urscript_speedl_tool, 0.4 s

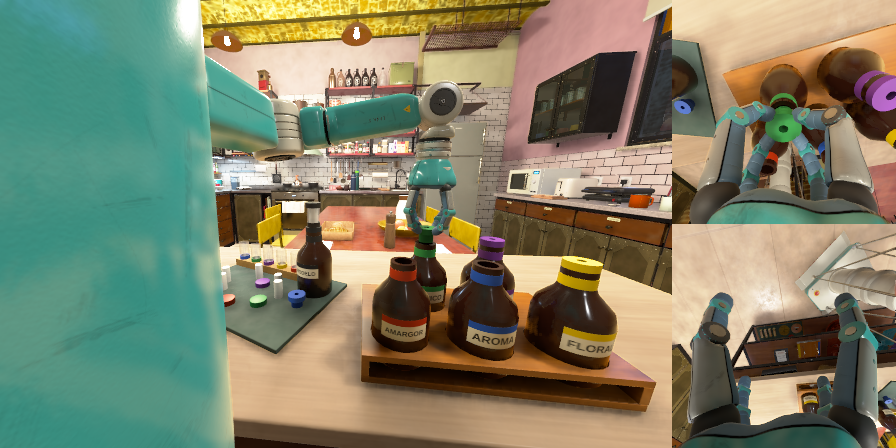R 350 -10 -229, 0 100 0, -51 0 86, 126, tips 0 -73 123, 72 0 123, 0 72 123, -72 0 123. L 177 94 426, 0 100 0, 92 0 40, 29, tips 0 21 121, 21 0 122, 0 -22 122, -21 0 122. Base. Head 59 12. Camera 294, 0 20 98, 100 0 0

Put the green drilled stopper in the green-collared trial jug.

speedl(in_tool([0.000, 0.000, 0.000, 0.00, 0.00, 0.00]), a=5) # right
rq_move(0) # right
set_thumb([0.000, 0.000, 0.000]) # right
set_index([0.000, 0.000, 0.000]) # right
set_middle([0.000, 0.000, 0.000]) # right
set_ring([0.000, 0.000, 0.000]) # right
speedl(in_tool([0.001, 0.001, 0.031, 0.00, 0.00, 0.00]), a=5) # left
rq_move(226) # left
set_thumb([0.000, 0.000, 0.000]) # left
set_index([0.000, 0.000, 0.000]) # left
set_middle([0.000, 0.000, 0.000]) # left
set_ring([0.000, 0.000, 0.000]) # left
set_base([0.000, 0.000, 0.000])
set_head([0.00, 0.00])
